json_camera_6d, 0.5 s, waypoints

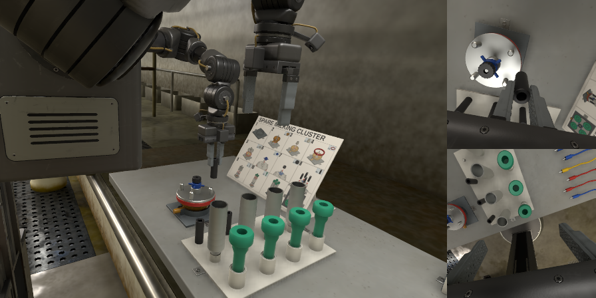R 77 -69 534, -8 96 29, 44 29 -85, 110. L -28 41 913, -7 96 29, 83 -11 55, 22. Base. Camera 460, 7 -96 -29
{"right": {"position": [0.077, -0.069, 0.534], "rotation": [0.895, -0.061, 0.443, 0.440, 0.289, -0.850], "gripper": 0.110}, "left": {"position": [-0.028, 0.041, 0.913], "rotation": [-0.557, -0.273, 0.785, 0.828, -0.108, 0.550], "gripper": 0.022}, "base": [0.000, 0.000, 0.000]}

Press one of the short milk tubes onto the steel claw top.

{"right": {"position": [0.077, -0.069, 0.534], "rotation": [0.895, -0.061, 0.442, 0.440, 0.288, -0.850], "gripper": 0.110}, "left": {"position": [-0.072, 0.039, 0.925], "rotation": [-0.557, -0.275, 0.784, 0.828, -0.102, 0.552], "gripper": 0.009}, "base": [0.000, 0.000, 0.000]}
